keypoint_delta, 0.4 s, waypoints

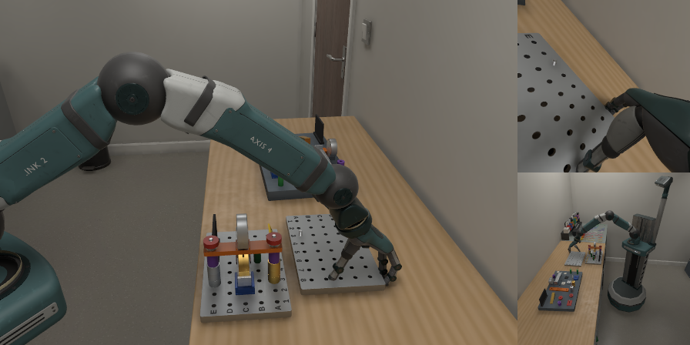R 196 569 632, -17 98 -3, 97 18 17, 96, tips 15 -12 123, 20 101 126, 3 99 126. Base. Camera 596, -1 46 89, 100 2 0

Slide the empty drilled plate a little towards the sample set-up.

R507503497515500503477496496t500500500i500486503m502496500 B500500500
